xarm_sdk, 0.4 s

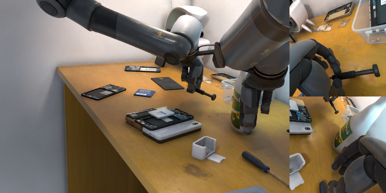R 417 -254 81, 0 0 -100, 82 57 0, 21, tips 17 28 123, 25 66 125, 6 66 125, -13 40 67. L 601 53 32, 0 1 -100, -86 -52 -1, 0, tips 18 -34 107, 25 -55 108, 6 -45 64, -14 -43 57. Base. Camera -227 -635 377, 64 70 -32, 75 -67 4
right.set_servo_cartesian([417.0, -254.2, 80.9, 179.8, -0.1, 125.0])
right.set_gripper_position(186)
right.move_thumb(16.7, 28.1, 123.3)
right.move_index(25.2, 65.5, 124.7)
right.move_middle(5.6, 65.7, 124.6)
right.move_ring(-13.1, 40.2, 66.6)
left.set_servo_cartesian([601.3, 53.2, 32.5, -179.6, 0.2, -58.8])
left.set_gripper_position(0)
left.move_thumb(17.5, -34.0, 107.1)
left.move_index(24.7, -54.9, 108.4)
left.move_middle(5.6, -45.0, 63.7)
left.move_ring(-13.5, -42.6, 56.5)
base.move(0.0, 0.0, 0.0)

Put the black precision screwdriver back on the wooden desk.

right.set_gripper_position(185)
right.move_thumb(16.5, 28.6, 123.4)
right.move_index(25.1, 65.2, 124.8)
right.move_middle(5.6, 65.9, 124.7)
right.move_ring(-13.1, 40.2, 66.7)
left.set_servo_cartesian([601.5, 53.0, 19.3, -179.5, 0.0, -58.9])
left.move_thumb(21.5, -45.7, 101.5)
left.move_index(23.6, -44.7, 102.5)
left.move_middle(5.6, -45.1, 63.7)
left.move_ring(-13.4, -42.3, 56.7)
